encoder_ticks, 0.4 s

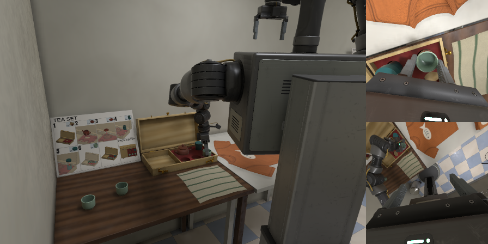R joints 167 -5 -147 82 -25 83 -171, 453 -66 672, 0 0 -100, 0 -100 0, 110. L joints 73 14 -96 54 -67 1 32, 606 150 55, -2 -17 -98, -99 12 0, 50. Torso joints 821. Base. Camera -597 385 619, 95 -7 -31, -7 -100 2
3945,1986,380,2984,1769,2993,106,110,2878,2207,952,2660,1291,2063,2414,50,821,0,0,2048

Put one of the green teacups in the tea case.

3944,1986,379,2983,1769,2993,105,110,2871,2194,942,2634,1301,2066,2399,60,821,0,0,2048
